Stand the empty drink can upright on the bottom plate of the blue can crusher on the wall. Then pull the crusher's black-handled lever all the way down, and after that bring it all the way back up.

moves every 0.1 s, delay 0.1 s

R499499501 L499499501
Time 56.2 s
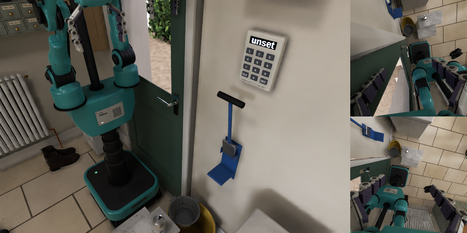C538 R452550402500600500424500435116e394542464 L493551499500600500424500435116e421529563

R499500501e502503498 L499500501
R499503501e502506498 L499503501e501505499
R499508501e502512498 L499508501e501510499
R498515501e502519497 L498514501e501517499
R499520501e502525498 L498520501e501522499
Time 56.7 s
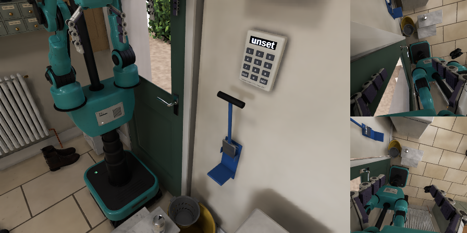C538 R452552402500600500424500435116e394544464 L493553499500600500424500435116e421532563

R499526501e498524502 L499525501e500525500
R499530501e494521506 L499530501e499527501
R498531501e493521507 L499531501e499527501
R498528502e497524503 L499529501e500527500
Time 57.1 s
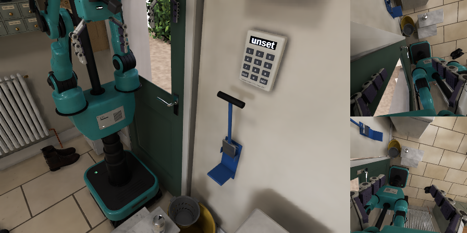C538 R453560402500600500424500435116e393550465 L493561499500600500424500435116e421538563

R498526502e500527500 L499526501e501527499
R499525501e502529498 L499525501e501527499
R499526501e501528499 L499526501e501527499
R499525501e502529498 L499525501e501527499
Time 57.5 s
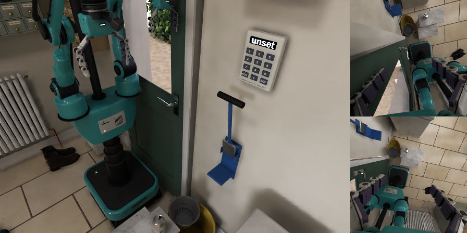C538 R452570402500600500424500435116e391558466 L493571499500600500424500435116e421547563

R499526501e501528499 L499526501e501527499
R499525501e502529498 L499525501e502527499
R499526501e501528499 L499526501e501527499
R499525501e502529498 L499525501e501527499
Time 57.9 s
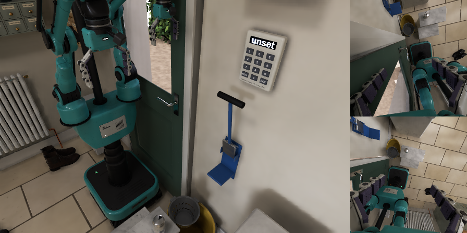C538 R452579402500600500424500435116e391567466 L493580499500600500424500435116e421556563

R499526501e501528499 L499526501e501527499
R499525501e502529498 L498525501e501527499
R499525501e501528498 L499525501e501527499
R499524501e503529497 L499524501e502527499
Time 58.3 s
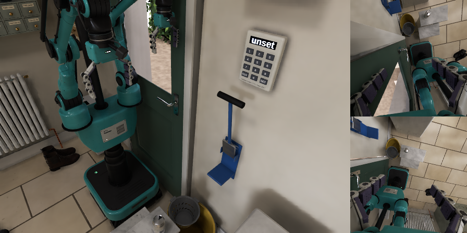C538 R452588402500600500424500435116e391576466 L493589499500600500424500435116e421565563

R499524501e502529498 L499524500e502527499
R499526501e501528499 L499526500e501527499
R499526501e501528499 L499525501e501527499
R498525501e501528499 L499525501e501527499
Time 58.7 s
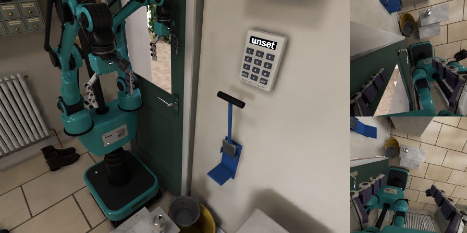C538 R452596402500600500424500435116e392585466 L493598499500600500424500435116e421574563

R498525501e501528498 L499525501e501527499
R499526501e501528499 L499526501e501527499
R499526501e502528498 L499526501e501527499
R499523501e505531495 L499523501e502527499
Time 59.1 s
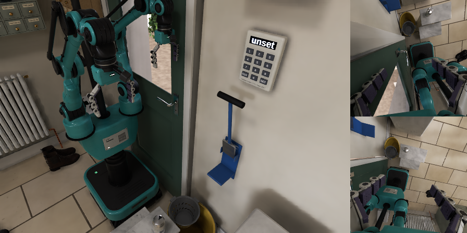C538 R452605402500600500424500435116e392594466 L493607499500600500424500435116e421583563

R499518501e511536489 L499519501e504526497
R499513501e510529489 L499513501e503520497
Re507518493
L499502501
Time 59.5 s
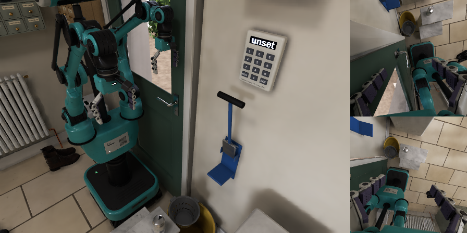C538 R452612402500600500424500435116e394604464 L493614499500600500424500435116e421591563

hold
hold
hold
R500510499499498499500
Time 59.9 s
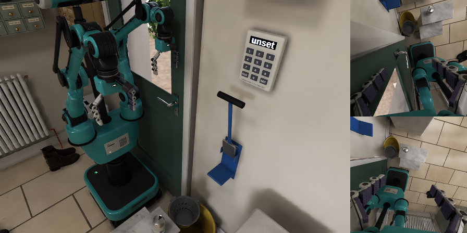C538 R452613402500600500424500435116e394605464 L493614499500600500424500435116e422592563

R501522498499496497500
R502538497498494495500 L498499501
R502549497497492494500
R502559496497490493500
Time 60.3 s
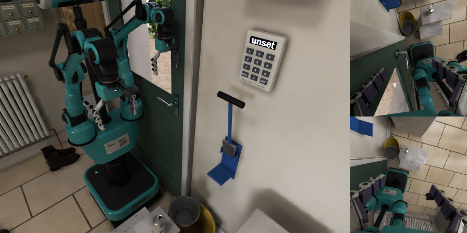C538 R453622401503600499427502432116e384598474 L493615500500600500424500435116e421592563

R503564496497489493497
R503566495496489492500
R504567495496489492496
R503567496496489492500
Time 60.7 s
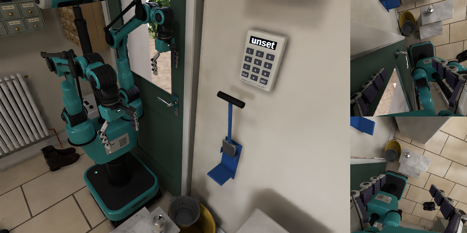C538 R454640400511599496435504424113e377595480 L493615499500600500424500435116e422592563

R504567496497489492500
R504567495496489492500
R504567495496488492500
R504567495496488492500
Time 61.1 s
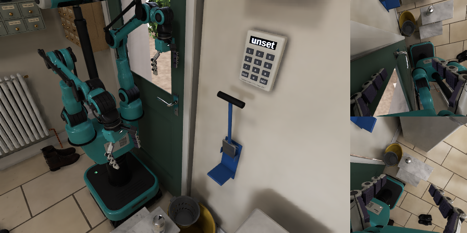C538 R456667398522597494447506415112e374594483 L493615499500600500424500435116e421592563

R503566496497489493497
R503566495497489493500
R504567495497489493500
R504567495496489492500
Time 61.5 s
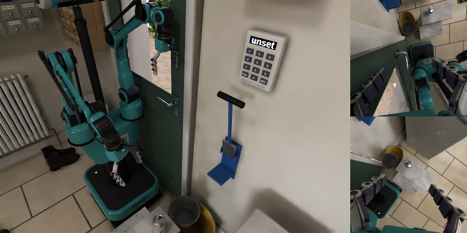C538 R458687396530595494458507409112e376595480 L493615499500600500424500435116e421592563

R504567496496489492500
R503566496496489492500
R504566496496488493500
R504566495497489493500
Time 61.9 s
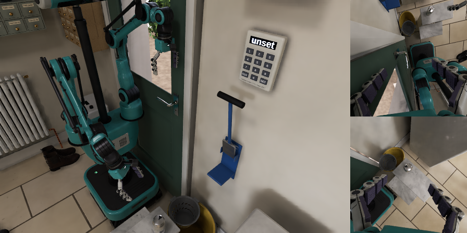C538 R459710394539592494471506404109e382599470 L493615499500600500424500435116e421592563

R505567495497489493497
R506567496497489493497
R507566496497488493500
R509564497497489493500
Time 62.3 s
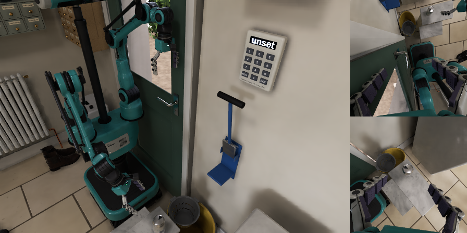C538 R461733392548588496484504401108e391609455 L493615499500600500424500435116e421592563

R512561497497489493500
R513554498497491494500
R514545499498493496500
R513534500499495497500
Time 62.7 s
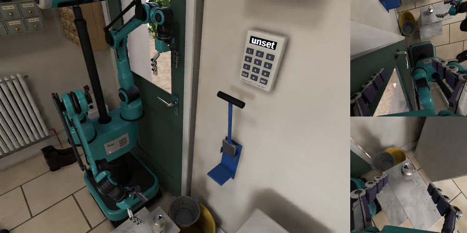C538 R466756391556583499498501400106e400628438 L493615499500600500424500435116e421592563

R511525500
R508515500
hold
R501501501
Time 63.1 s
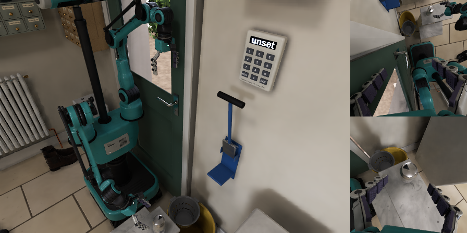C538 R469764391558582501501500400106e403634434 L493615499500600500424500435116e421592563

hold
hold
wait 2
R499497501
R499496501
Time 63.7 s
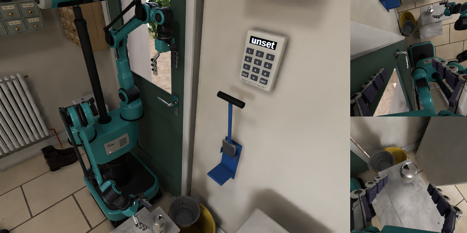C538 R469765391558582501501500400106e403635434 L493615499500600500424500435116e421592563

hold
hold
hold
R507508501500500500496
R514518501500501501492
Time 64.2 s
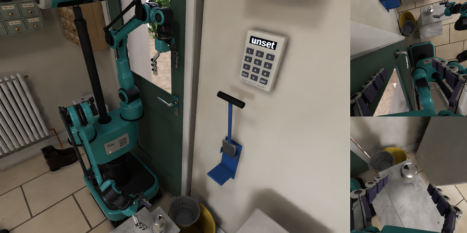C538 R469764391558582501501500400106e403635435 L493615499500600500424500435116e421592563

R522530501
R526537501499501501497
R527538501499500500500
R525534501499500500497
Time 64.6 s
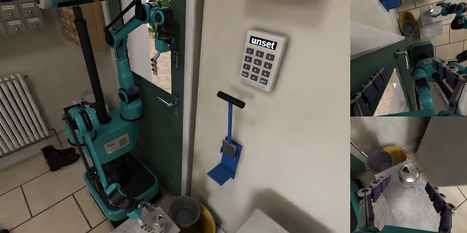C538 R475773391557582501501500400095e408642433 L493615499500600500424500435116e421592563

R520527501
R514519501500500500500
R508511501
hold
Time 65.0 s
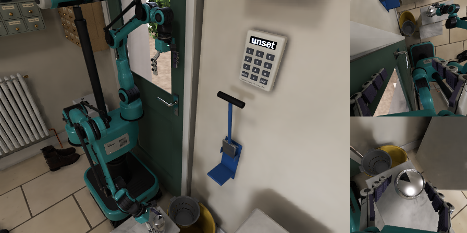C538 R483783391557582500501500400092e414653432 L493615499500600500424500435116e421592563

hold
R500499501500500500468
hold
R500498500
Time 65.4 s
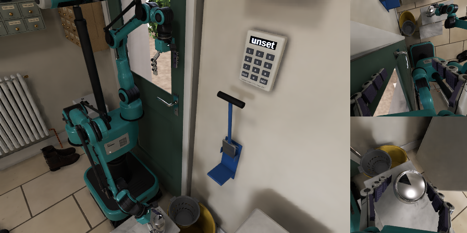C538 R484785391557582500501500400092e415654432 L493615499500600500424500435116e421592563

hold
hold
hold
hold
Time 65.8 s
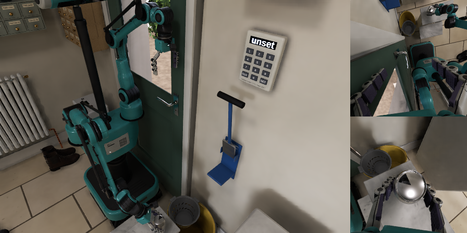C538 R484785391557582500501500400063e415654432 L493615499500600500424500435116e421592563

hold
R500489501 L507497493499500498496
R501479501 L514495485497500495492
R505465503500498500500 L522493477496501493500
R509454505500496500500 L525492473495501492488
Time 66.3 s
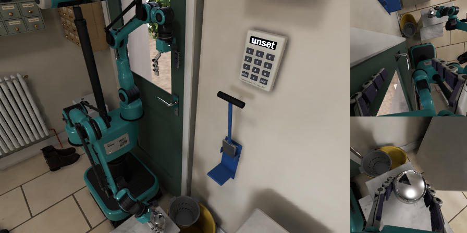C538 R484781391557582500501500400063e414652432 L496614496503600498424501435110e423592562

R518445509500493499500 L527492471495501492500
R526441512500492499500 L528492471495501491496
R535441515500492499500 L528492470494501491500
R541443518500491499500 L528492470494501491496
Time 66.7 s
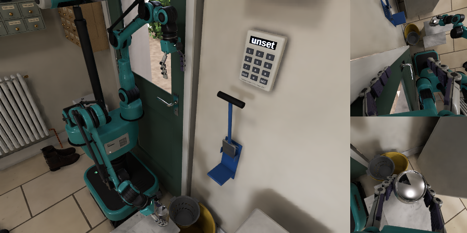C538 R492761395556582505509500400063e413637440 L506611485513599493424505436098e429592556

R545446519500491499500 L529492470494501491500
R547447520500491499500 L529492470494501491496
R548448520500492499500 L530491470494502491500
R548448521500492499500 L528491470494502491496
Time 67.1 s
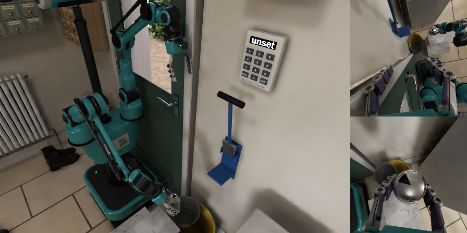C538 R505746400555583511518500402063e414631446 L515610476522597487424508436090e433592552

R547448521500491498500 L527491470495502491500
R547448521500491498500 L526491470495501491496
R548450521500491498500 L527491470495501491500
R550452523500492499500 L527491470494501491496
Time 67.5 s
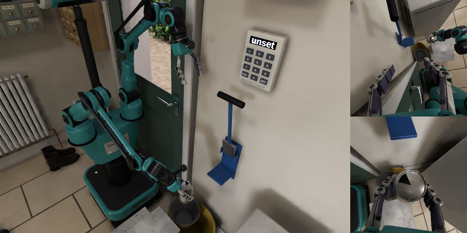C538 R521730406554582516528500404063e416627453 L524607466531593481424512437082e439593546

R552456526500492499500 L528491470494501491500
R553461529500492499500 L527491470494501491496
R555470533500491499500 L527491470494501491500
R556479537500492499500 L527492470494501491496
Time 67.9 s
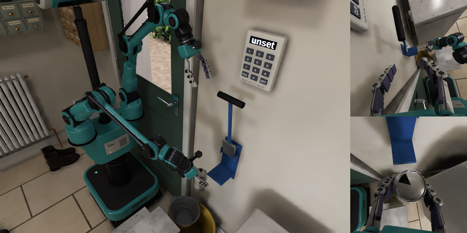C538 R538716415552583521537500407063e421629457 L534605456539589475424516437074e445595540

R554491538500494498500 L526492471495501491500
R549500538 L524492473495501491495
R541507534 L520492477496501492500
R533509530500500499500 L515493482496501494500
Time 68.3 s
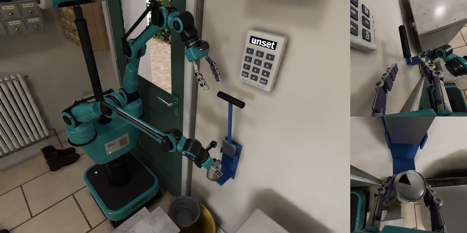C538 R556713427551582525544500410063e430638460 L543603446547583470425519437065e450597533

R525508523 L509495489
R518506517
R510503510
hold
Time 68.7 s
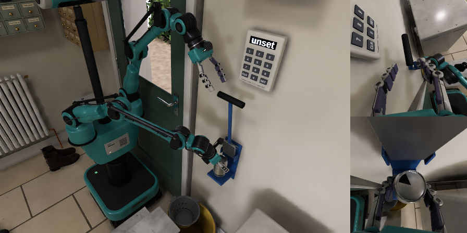C538 R565717434551582525544500410063e436646463 L546602442550580467425520437065e453599530

hold
hold
L498498500
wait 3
R498498500 L497497500
L496496500
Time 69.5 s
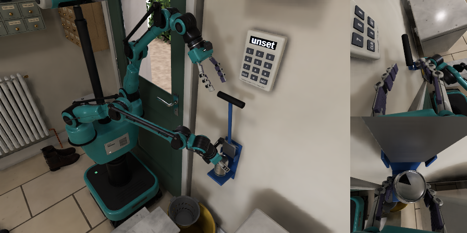C538 R566717435552582525543500410063e436648463 L546601442550580467426520436065e452599530

hold
hold
R498498500
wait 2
R499500500 L503506497500500499497
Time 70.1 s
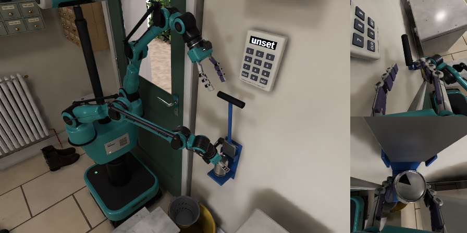C538 R565717435552582525543500410063e436647463 L546601442550580467426520436065e452599530

R499502500 L508513494500500499494
R499504499 L513522491
R499505499 L516527489500499500496
R499504499 L516527489
